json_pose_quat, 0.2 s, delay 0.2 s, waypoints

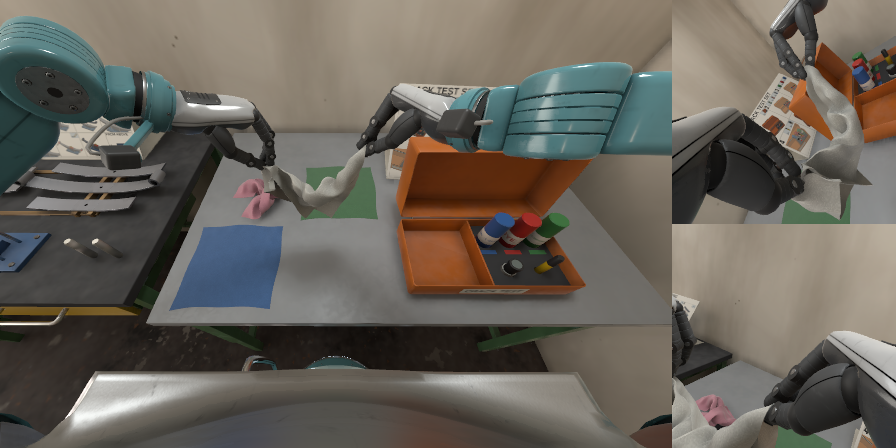R 439 -49 1179, 15 60 -79, 94 16 30, 0, tips 14 39 125, 22 49 125, 4 49 125. L 436 128 1150, 14 -23 -96, -54 80 -27, 0, tips 18 -43 123, 22 -57 125, 4 -53 124. Base. Head 0 54. Camera 126 0 1398, 58 0 -81, 0 -100 0
{"right": {"position": [0.439, -0.049, 1.179], "rotation": [0.130, -0.575, -0.751, -0.299], "gripper": 0.000, "thumb": [0.014, 0.039, 0.125], "index": [0.022, 0.049, 0.125], "middle": [0.004, 0.049, 0.125]}, "left": {"position": [0.436, 0.128, 1.150], "rotation": [0.036, -0.290, 0.947, -0.131], "gripper": 0.000, "thumb": [0.018, -0.043, 0.123], "index": [0.022, -0.057, 0.125], "middle": [0.004, -0.053, 0.124]}, "base": [0.000, 0.000, 0.000], "head": [0.001, 0.948]}

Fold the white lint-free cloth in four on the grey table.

{"right": {"position": [0.439, -0.055, 1.201], "rotation": [0.056, -0.590, -0.760, -0.267], "thumb": [0.018, 0.063, 0.115], "index": [0.019, 0.034, 0.118], "middle": [0.004, 0.044, 0.122]}, "left": {"position": [0.434, 0.136, 1.132], "rotation": [0.044, -0.339, 0.932, -0.121], "gripper": 0.001, "thumb": [0.018, -0.063, 0.114], "index": [0.020, -0.041, 0.118], "middle": [0.005, -0.047, 0.121]}, "base": [0.000, -0.001, 0.000]}
